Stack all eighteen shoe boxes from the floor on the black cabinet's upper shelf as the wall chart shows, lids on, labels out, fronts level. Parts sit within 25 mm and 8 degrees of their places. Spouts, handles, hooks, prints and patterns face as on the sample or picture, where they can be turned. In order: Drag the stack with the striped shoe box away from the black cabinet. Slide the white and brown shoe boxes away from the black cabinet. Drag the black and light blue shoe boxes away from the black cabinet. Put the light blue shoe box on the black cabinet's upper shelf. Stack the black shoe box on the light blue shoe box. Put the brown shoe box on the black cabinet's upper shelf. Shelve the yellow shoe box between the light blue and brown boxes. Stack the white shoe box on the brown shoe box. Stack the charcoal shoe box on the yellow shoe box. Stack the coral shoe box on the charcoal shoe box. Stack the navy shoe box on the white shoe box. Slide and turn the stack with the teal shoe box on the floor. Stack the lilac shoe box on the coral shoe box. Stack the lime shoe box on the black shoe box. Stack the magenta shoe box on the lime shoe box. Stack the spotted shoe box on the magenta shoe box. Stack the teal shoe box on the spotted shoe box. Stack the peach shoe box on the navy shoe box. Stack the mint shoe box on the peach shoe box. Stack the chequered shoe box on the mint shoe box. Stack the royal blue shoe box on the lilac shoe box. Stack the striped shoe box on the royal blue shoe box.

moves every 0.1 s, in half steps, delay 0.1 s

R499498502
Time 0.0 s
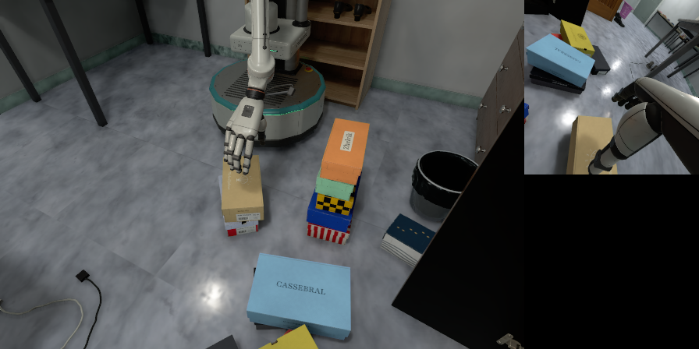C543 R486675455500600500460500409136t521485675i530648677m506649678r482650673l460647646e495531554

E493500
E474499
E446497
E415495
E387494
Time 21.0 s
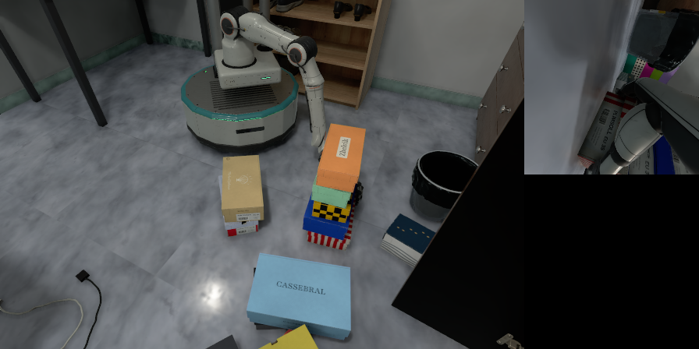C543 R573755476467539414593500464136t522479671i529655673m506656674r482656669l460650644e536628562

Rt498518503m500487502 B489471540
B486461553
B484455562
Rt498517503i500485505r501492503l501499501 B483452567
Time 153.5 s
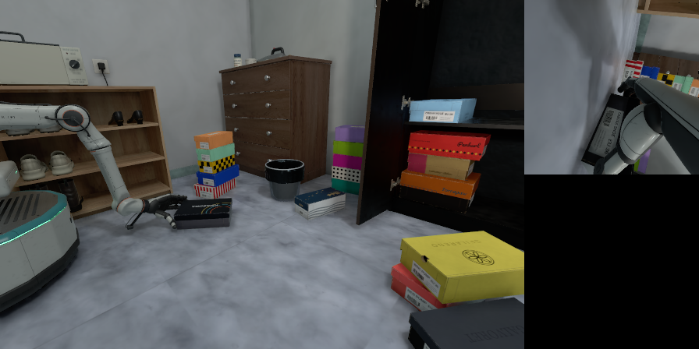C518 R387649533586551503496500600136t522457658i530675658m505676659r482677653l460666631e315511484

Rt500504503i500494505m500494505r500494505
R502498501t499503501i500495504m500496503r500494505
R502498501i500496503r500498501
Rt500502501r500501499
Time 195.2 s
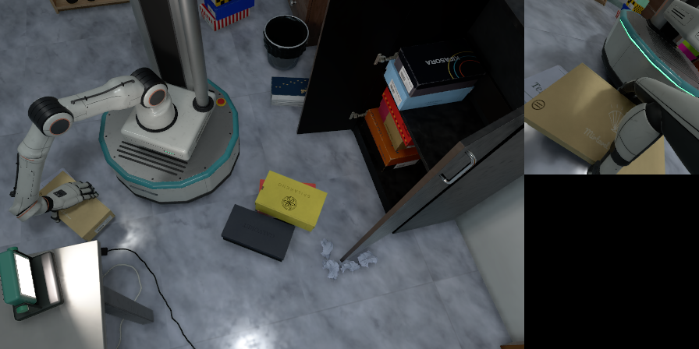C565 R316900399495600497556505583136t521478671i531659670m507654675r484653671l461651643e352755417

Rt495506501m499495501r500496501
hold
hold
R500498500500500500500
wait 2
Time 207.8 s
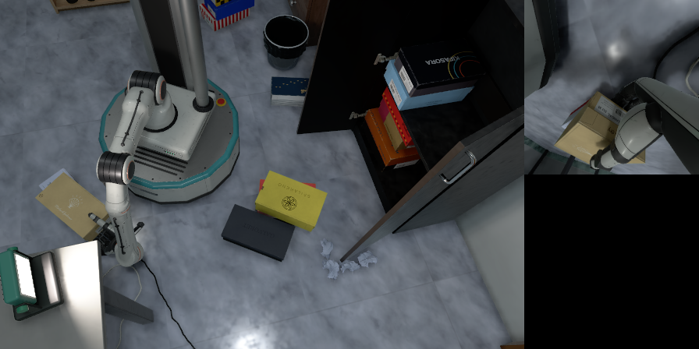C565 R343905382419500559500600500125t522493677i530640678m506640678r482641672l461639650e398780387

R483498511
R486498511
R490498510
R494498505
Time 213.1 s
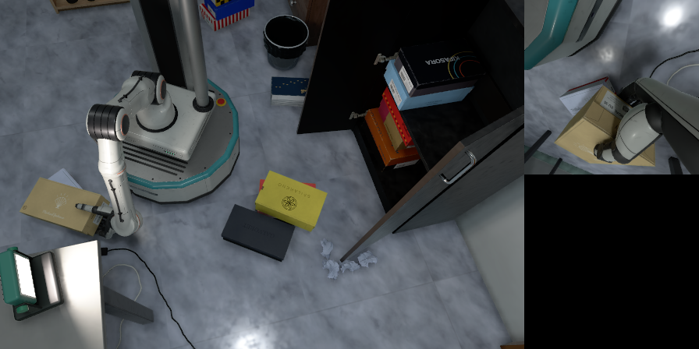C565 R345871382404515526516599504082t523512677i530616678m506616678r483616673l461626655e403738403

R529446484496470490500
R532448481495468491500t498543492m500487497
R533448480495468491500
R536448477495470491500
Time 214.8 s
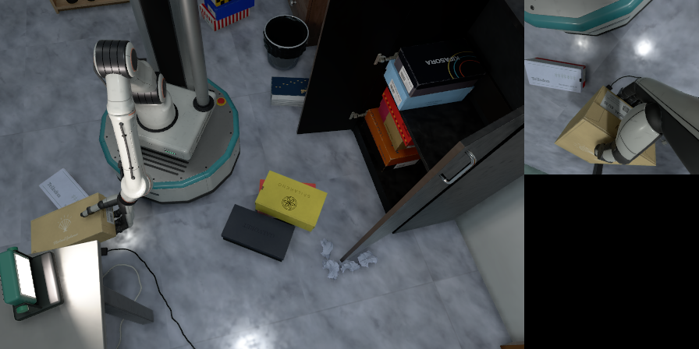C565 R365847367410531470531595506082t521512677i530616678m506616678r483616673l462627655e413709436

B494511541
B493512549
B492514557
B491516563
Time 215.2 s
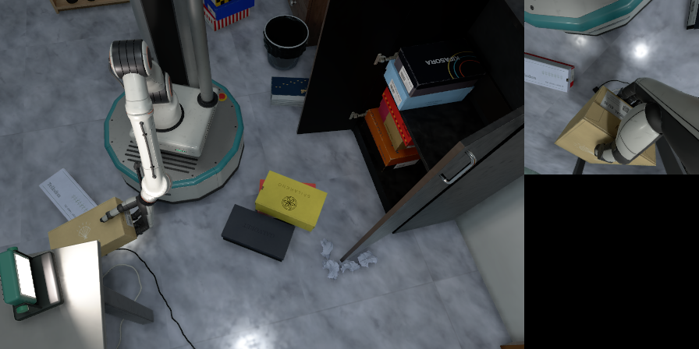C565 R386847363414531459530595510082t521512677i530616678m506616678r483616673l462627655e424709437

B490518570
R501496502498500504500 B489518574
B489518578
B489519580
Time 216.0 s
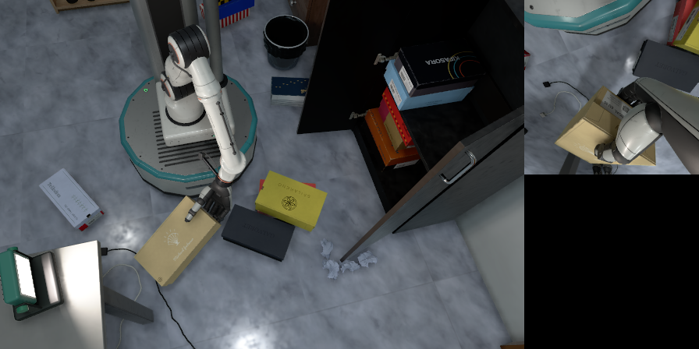C565 R461847369440530426522595521082t521512677i530616678m506616678r483616673l462627655e463709453

R498496500 B489518574
B490517569
B492515561
B493513555
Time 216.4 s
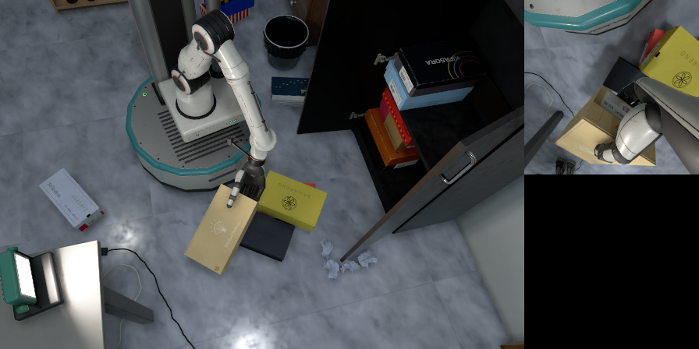C565 R495847385459530414517595526082t521512677i530616678m506616678r483616673l462627655e479709467

B493512549
Rl499499501 B494510541
R500496500500500502500 B496508531
R498498500 B497505522
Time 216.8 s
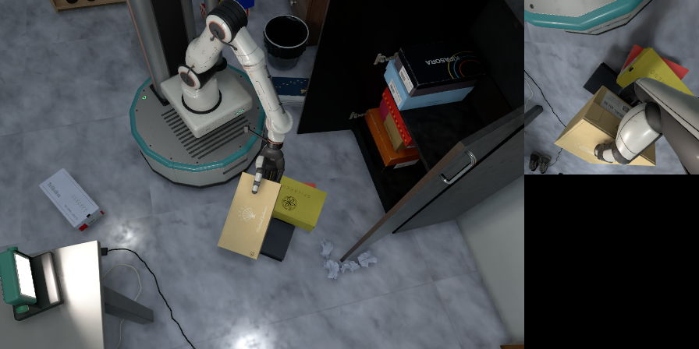C565 R516847399473530409513595528082t521512677i530616678m506616678r483616673l462627655e487709478

B498503512
hold
R500496500
hold
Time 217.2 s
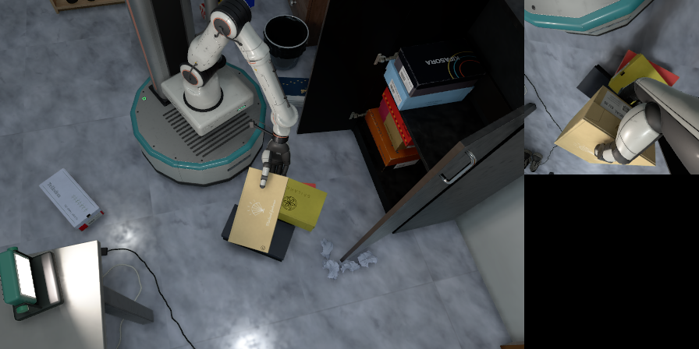C565 R521847404476531408510595529082t521512677i530616678m506616678r483616673l461627655e489709481

R500496500496500499500
hold
hold
R508488502499494498500
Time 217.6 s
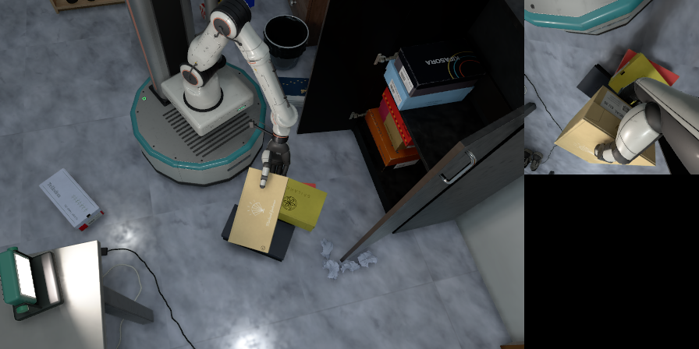C565 R521847404476530408511595528082t521512677i530616678m506616678r483616673l461627655e489709481

R519478507497488495500
R530466510498482491500
R538458512499478489500
R546446514495474486500
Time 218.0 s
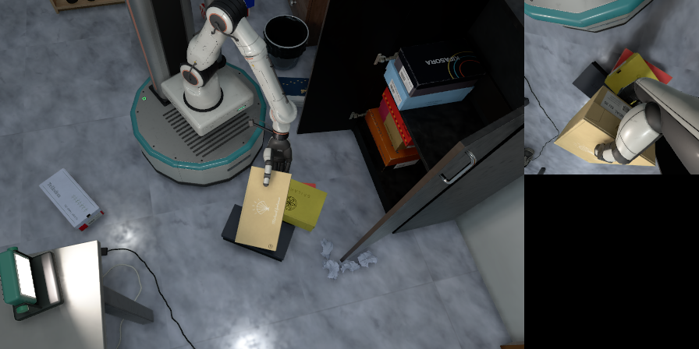C565 R525843405485531406512595530082t521512677i530616678m506616678r483616673l461627655e485707484

R551440517495470486500l501499500
R555436518493468486500
R556434516493468486500
R556434516493468486500
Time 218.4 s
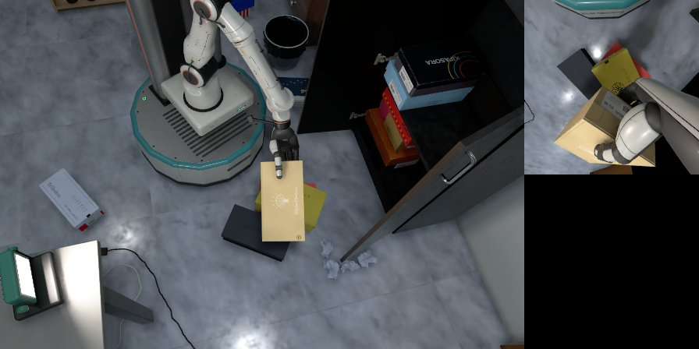C565 R538831409509530405515594531082t522512677i530616678m506616678r483615673l462626655e473702492

R555432518491468485500
R557430521489468485500
R557428521489470485500
R555428520489470487500
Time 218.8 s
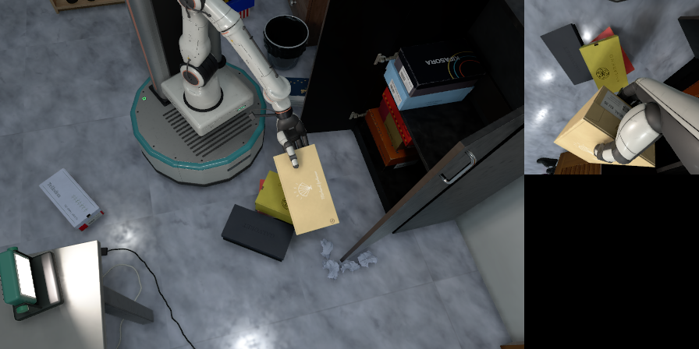C565 R552817413535523409518593531082t522512677i530616678m506616678r483615673l462625655e461700499

R553428520488468489500
R547434518488470489500
R543438517488474489500
R538440514490476491500t496544493l500501500
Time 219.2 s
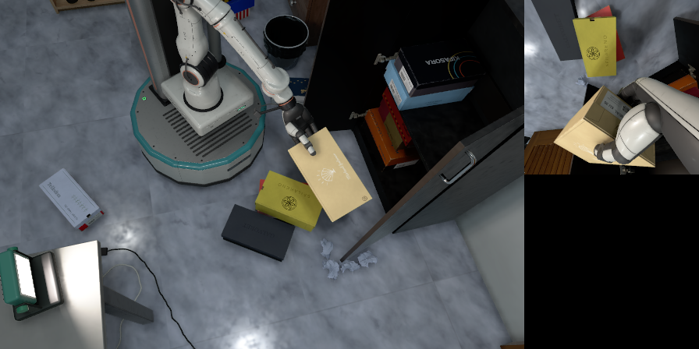C565 R565803418556514418519594529082t522512677i530616678m506616678r483615673l462625655e453700503

R534444511489478493500
R540444514487474493500
R544446520487468493500
R539448516489470495500t499543493i499477497l501498501
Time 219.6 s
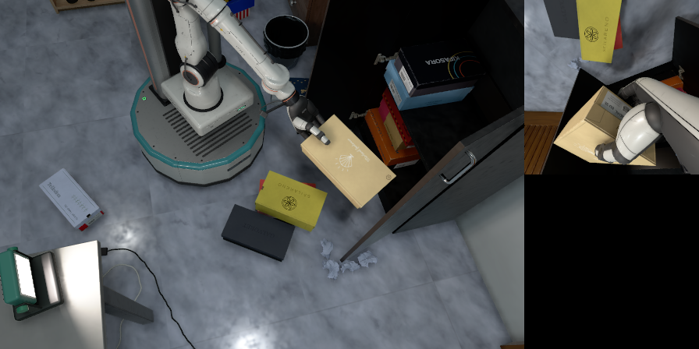C565 R574793422571505429519595526082t520512677i530616678m506616678r483616673l461627655e450701504

R537448510487472495500
R536454505486472496500
R541460502486470496500l500499500
R540470496486468498500
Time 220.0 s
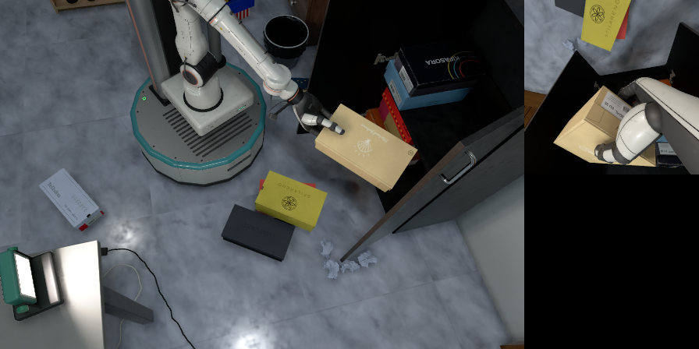C565 R584784426585499447515596522082t521512677i529615678m505616678r483616673l462626655e451700504

R540476490485468500500
R536488480485466500500
R534498472485466500500i500478497l500502500
R528510458485466500500
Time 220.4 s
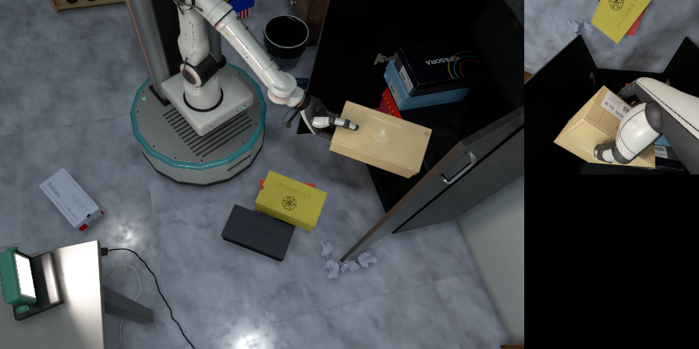C565 R594780425595497469508598516082t522512677i529615678m505615678r483615673l462625656e458700499

R520518447487466503500
R511528433487466503500l499498501
R502534422487468501500
R490538419490470499500
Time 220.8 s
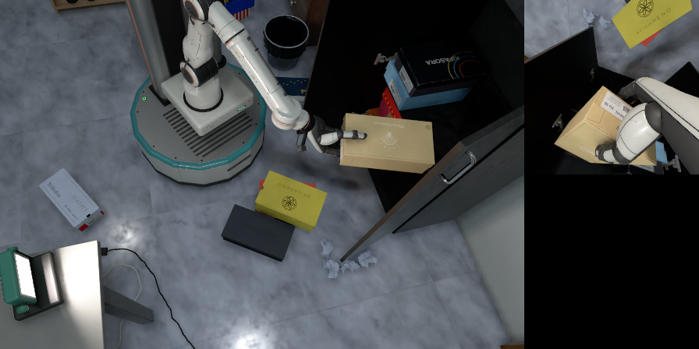C565 R599784415600499496501600507082t519512677i530616678m505616678r483616673l461626655e471703486

R482536425490474499500t500543493l501500500
R479528439492480498500
R482520456495488497500
R491508479497496497500
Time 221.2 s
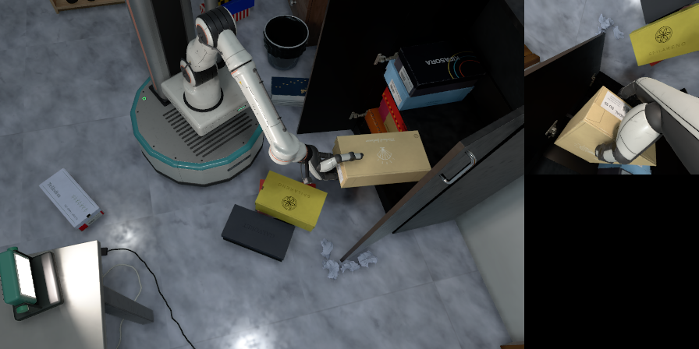C565 R596793400598501517498600501082t520512677i530615678m505616678r483616673l461627655e479710468

R497500495
hold
hold
R500496500503500497500t501543493
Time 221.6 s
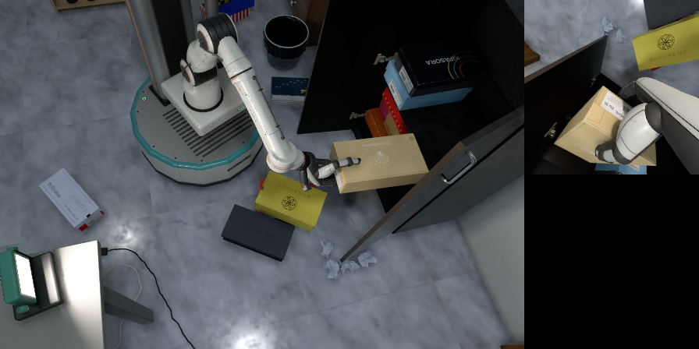C565 R595794397598501519499600499082t520512677i530615678m505616678r483616673l462627655e480711466

R500496500
R506498502501500496500
R513498505501500496500
R525500508501498496500
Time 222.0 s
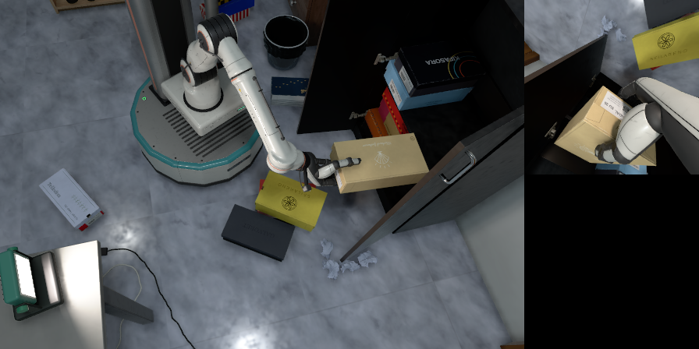C565 R595794398598501520499600500082t520512677i530616678m505616678r483616673l462627655e480712466

R537500510
R546500512501498498500
R554502516501498498500
R560502516
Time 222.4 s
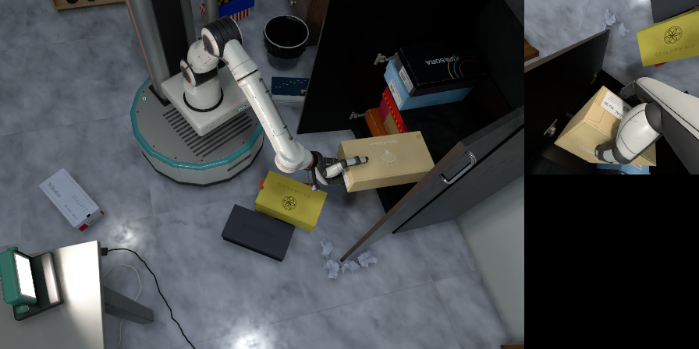C565 R603795400598500521500600500082t520512677i530616678m505616678r483616673l462627655e484713464

R564504517t502543493
R564504517
R566504517
R564502517
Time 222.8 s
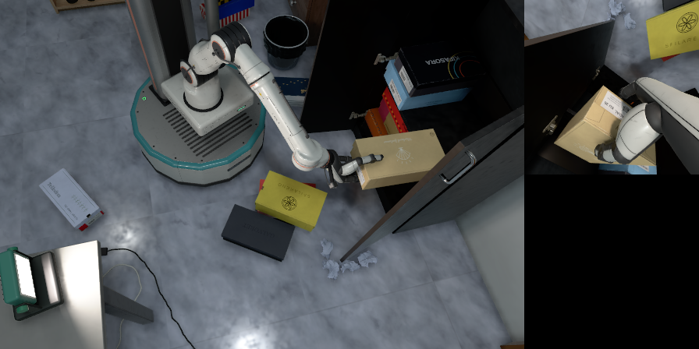C565 R617797403598500522500600500082t521512677i530616678m505616678r483616673l462627655e491717463

R564504517
R566504517
R564504517
R566502517
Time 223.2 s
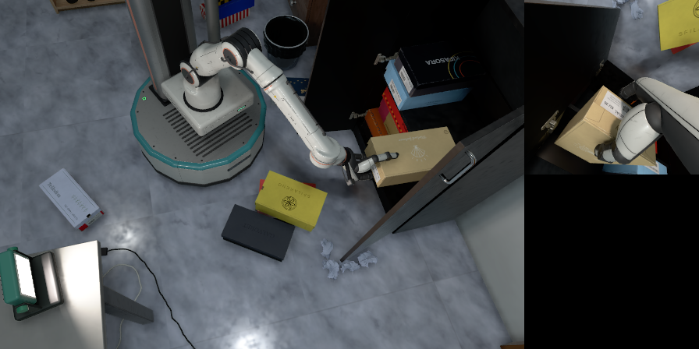C565 R632799407598500522500600500082t521512677i530616678m505616678r483616673l462627655e499722462

R564502515
R561502512
R556502506
R554500499
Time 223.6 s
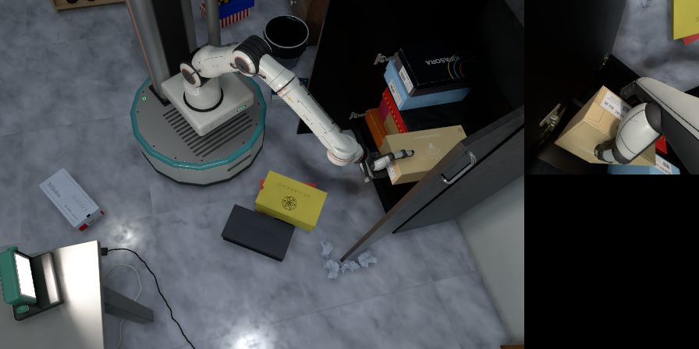C565 R646800410598501522500600500082t521512677i530616678m505616678r483616673l462627655e507729461

R551498495
R545498493
R539500492501500496500
R533502494
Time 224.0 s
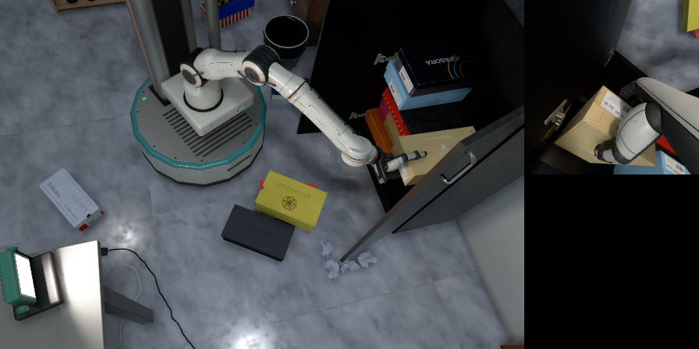C565 R658801409598501522499600500082t521512677i530616678m505616678r483616673l462627655e514737459

R528502497
R521500499
R513500499
hold
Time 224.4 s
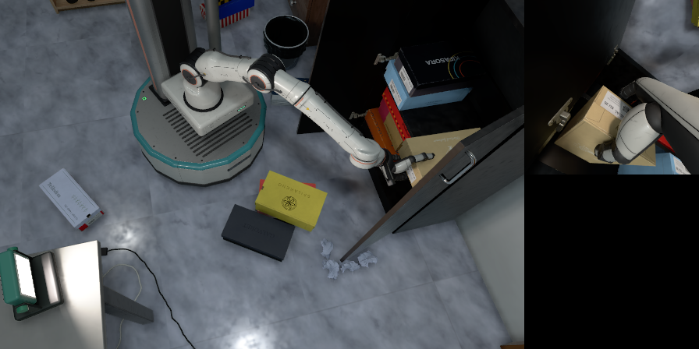C565 R664803409598500522500600500082t521512677i530616678m505616678r483616673l462627655e518744458

hold
hold
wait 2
R498494501
hold
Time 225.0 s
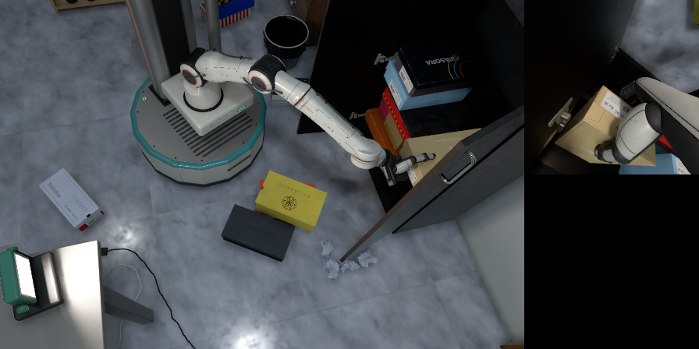C565 R665803409598500522500600500082t521512677i530616678m505616678r483616673l462627655e519744458

hold
hold
R500498500
R500502500
R498506499
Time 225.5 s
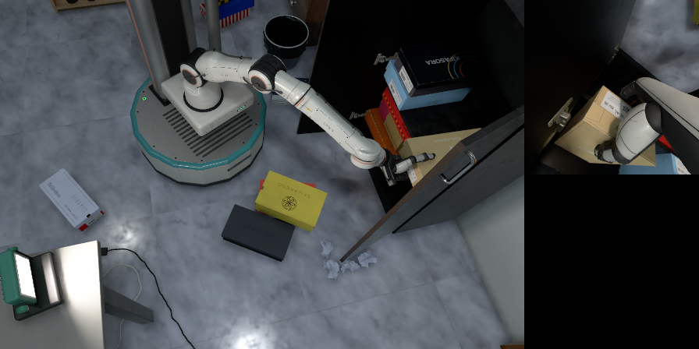C565 R665803409598500522500600500082t521512677i530616678m505616678r483616673l462627655e519744458

R498506499
R498508499
R498506499
R498508499
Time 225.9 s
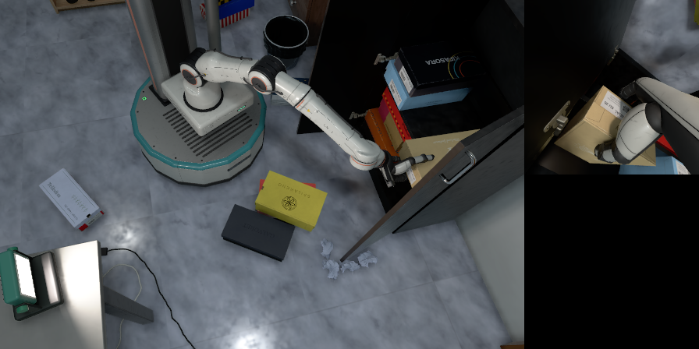C565 R665805409598500522500600500082t521512677i530616678m505616678r483616673l462627655e519745457

R498510501
R498512501
R498496499501500498500
R498494501500500500500
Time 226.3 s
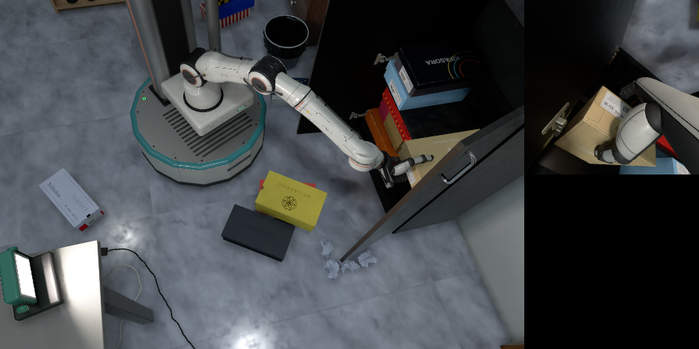C565 R665806409598498522502600500082t521511677i530615678m505615678r483615673l462627655e519745457

hold
hold
R500496500
hold
R498496501501500502500t501529497i500486499m500492499r500496500
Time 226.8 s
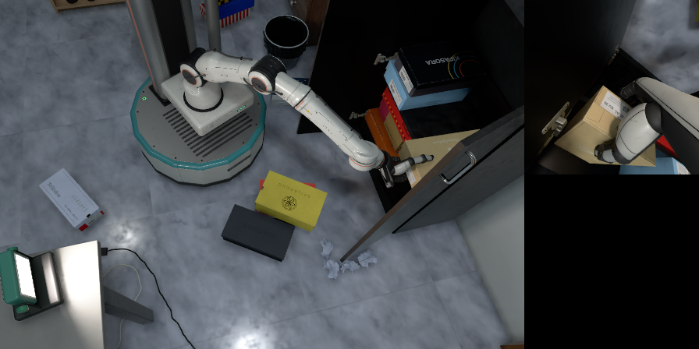C565 R665806409598499522501600500082t521512677i530615678m505615678r483615673l462627655e519745457

R498496501t500507500i500497500m500498500r500499500
Rt500499500i500501500m500501500r500501500l500501500
Rt500499500i500501500m500501500r500501500l500502499
Rt500499500i500502500m500502500r500502500l500502499
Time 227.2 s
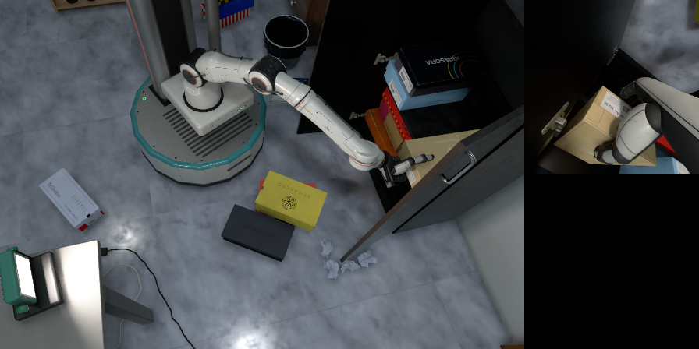C565 R665806409598500522500600500086t521509677i530617678m505617678r483617673l462627655e519745457

Rt500499500i500502500m500502500r500503500l500503499
Rt500496500i500507500m500507500r500508500
Rt500491500i500512500m500512500r500513500l499513495
Rt500488500i500516500m500516500r500516500l498517492
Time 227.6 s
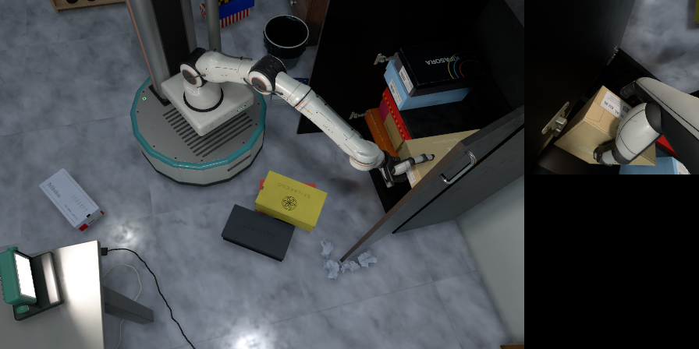C565 R665806409598499522500600500095t521506677i530622678m505622678r483623673l462630654e519745457

Rt500489500i500515500m500515500r500515500l498515493
Rl499508496
Rl499502499
R498498499
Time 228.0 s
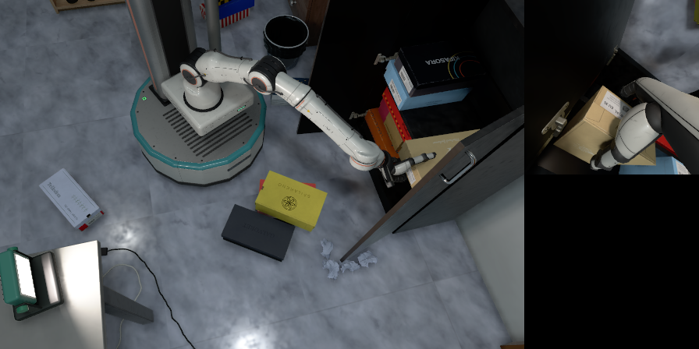C565 R665806409598500522500600500125t521493677i530640678m505639678r483640673l460645647e519745457

R494498498l500497501
R486498496l500497501
R477496494l500497502
R467498491l501496503
R455498488l501497502
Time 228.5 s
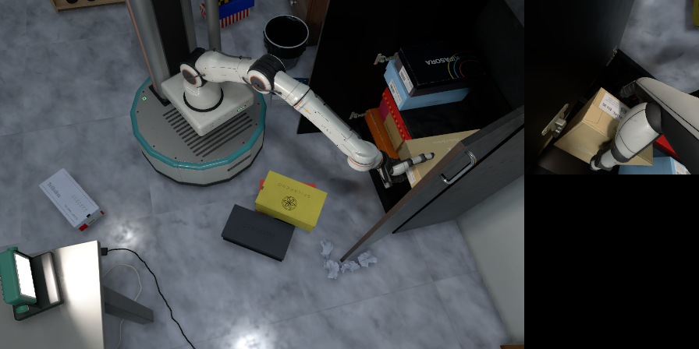C565 R662806408598500522500600501125t521493677i530640678m505639678r483640673l460642648e518743457

R448496486l500499500
R441496487499500502500l499502499
R442494485499502502500
R448488486499502502500l500501500
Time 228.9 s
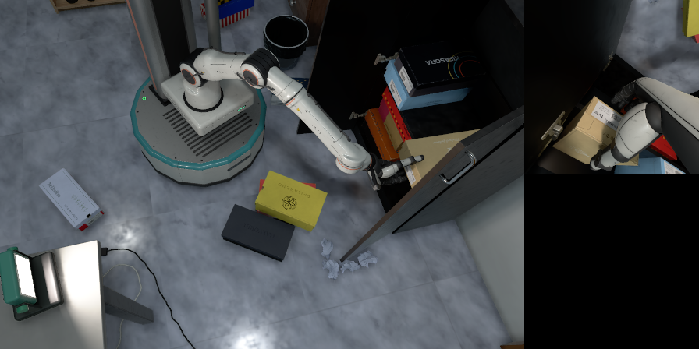C565 R651806405598500521500600500125t521493677i530640678m505639678r483640673l461639650e512736457

R457480489499502502500
R471466492499502502500
R486454498
R499444502
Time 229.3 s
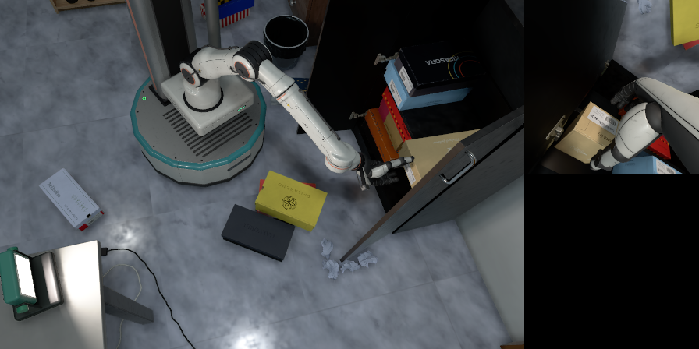C565 R642802403598501519499600500125t521493677i530640678m505639678r483640673l461640650e506729458

R508440502
R512448503
R514460504
R517474505
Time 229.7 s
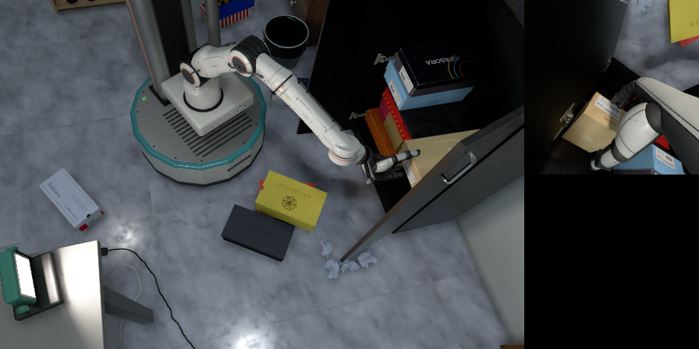C565 R643790403598502519498600500125t521493677i530640678m505639678r483640673l461639650e504727460

R519484505
R519494505
R524496504
R530498506
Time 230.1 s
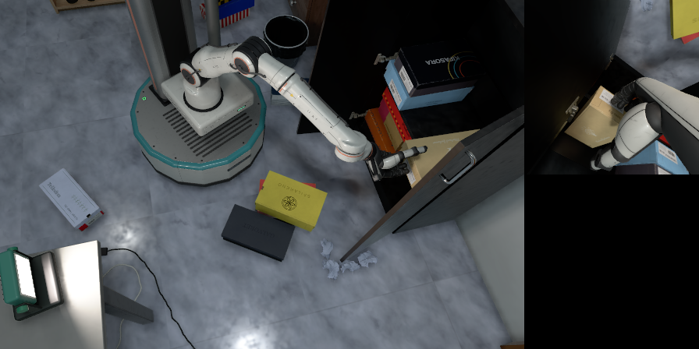C565 R648787404598502519498600500125t521493677i530640678m505639678r483640673l461639650e506728460

R535498507
R541498509
R546498508
R544496507
